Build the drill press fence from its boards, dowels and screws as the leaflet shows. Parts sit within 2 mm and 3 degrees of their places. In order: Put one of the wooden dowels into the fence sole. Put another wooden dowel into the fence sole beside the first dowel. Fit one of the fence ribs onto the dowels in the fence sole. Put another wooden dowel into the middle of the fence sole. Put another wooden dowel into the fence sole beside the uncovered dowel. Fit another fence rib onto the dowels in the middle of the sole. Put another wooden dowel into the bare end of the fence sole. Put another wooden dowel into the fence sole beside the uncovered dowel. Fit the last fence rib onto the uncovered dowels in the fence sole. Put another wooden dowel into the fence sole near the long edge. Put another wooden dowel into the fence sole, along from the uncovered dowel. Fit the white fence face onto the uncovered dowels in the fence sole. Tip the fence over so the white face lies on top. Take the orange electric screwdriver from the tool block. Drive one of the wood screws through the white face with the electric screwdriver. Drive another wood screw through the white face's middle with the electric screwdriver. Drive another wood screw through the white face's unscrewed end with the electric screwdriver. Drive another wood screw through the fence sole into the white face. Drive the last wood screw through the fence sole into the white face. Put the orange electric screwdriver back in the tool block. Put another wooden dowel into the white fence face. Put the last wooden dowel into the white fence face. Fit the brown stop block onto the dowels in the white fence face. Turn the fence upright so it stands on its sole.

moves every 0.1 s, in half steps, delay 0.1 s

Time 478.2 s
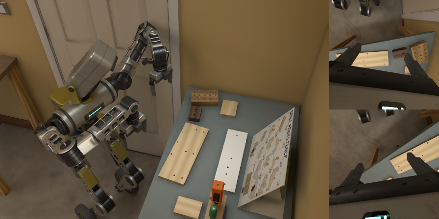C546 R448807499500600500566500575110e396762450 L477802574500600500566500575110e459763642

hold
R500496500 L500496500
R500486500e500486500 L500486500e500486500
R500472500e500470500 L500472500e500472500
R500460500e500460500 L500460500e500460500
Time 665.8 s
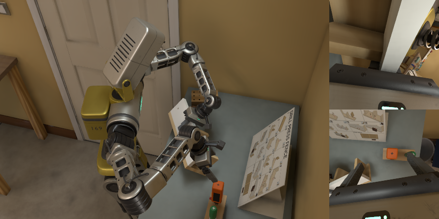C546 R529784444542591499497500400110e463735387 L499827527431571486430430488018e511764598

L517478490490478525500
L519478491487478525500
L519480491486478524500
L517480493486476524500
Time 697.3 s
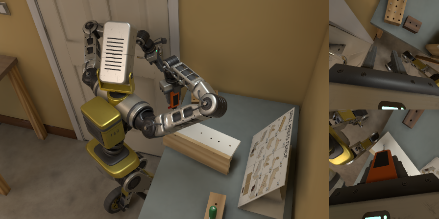C546 R491792543500600501588499547042e529738482 L478807620543590498496499400036e387761648

R500518500
hold
R500518500
hold
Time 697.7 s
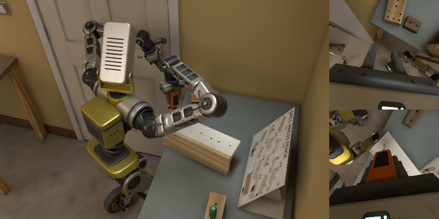C546 R491792543500600500588500547042e529738482 L478807620543590498496499400036e387761648

R498518499
hold
R500520500
hold
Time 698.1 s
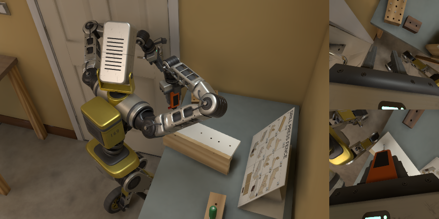C546 R491793543500600500588499547042e529738482 L478807620543590498496499400036e387761648

hold
hold
hold
R500520500
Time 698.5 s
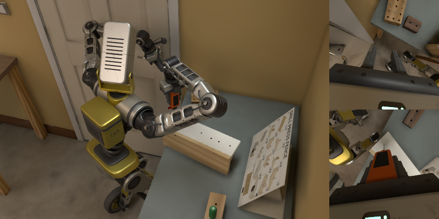C546 R491793543500600500588500548042e529739482 L478807620543590498496499400036e387761648

hold
hold
hold
hold
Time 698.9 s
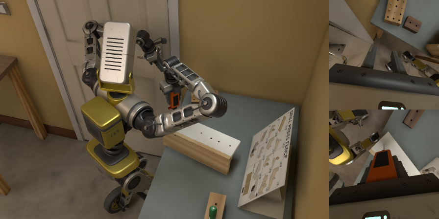C546 R491793543500600500588500548042e529739482 L478807620543590498496499400036e387761648

R500520500
R500524500
hold
hold
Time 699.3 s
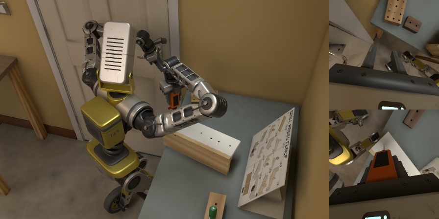C546 R491793543500600500588500548042e530739482 L478807620543590498496499400036e387761648

R500524500
hold
hold
R501524498
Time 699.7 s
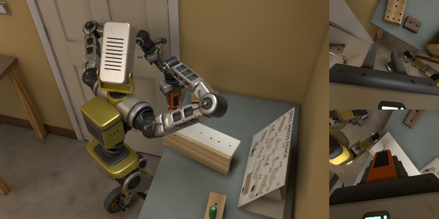C546 R491794543500600500588499548042e530739482 L478807620543590498496499400036e387761648

hold
hold
R500524500
hold
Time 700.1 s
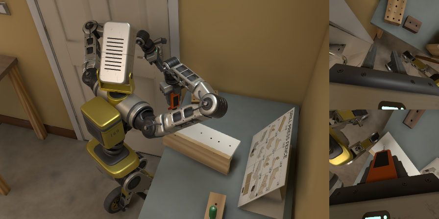C546 R491794543500600501588500548042e530739482 L478807620543590498496499400036e387761648

hold
hold
R500524500
hold
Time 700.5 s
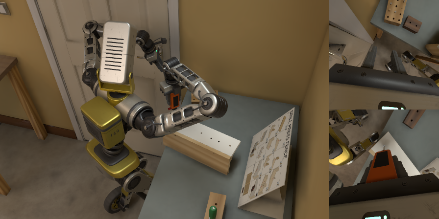C546 R491794543500600500588499548042e530739482 L478807620543590498496499400036e387761648

hold
hold
R501524498
hold
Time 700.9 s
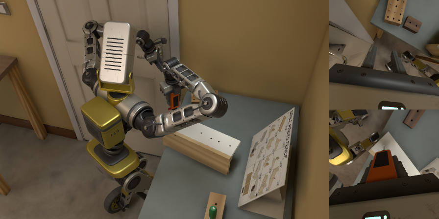C546 R491794543500600500588500548042e530739482 L478807620543590498496499400036e387761648

R500524500
R500524500
hold
hold
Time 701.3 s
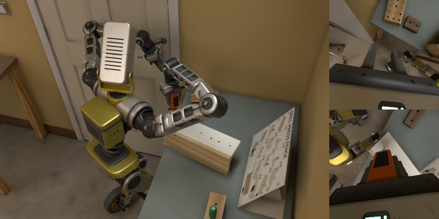C546 R491795543500600500588500548042e530739482 L478807620543590498496499400036e387761648

R501524498
hold
hold
hold
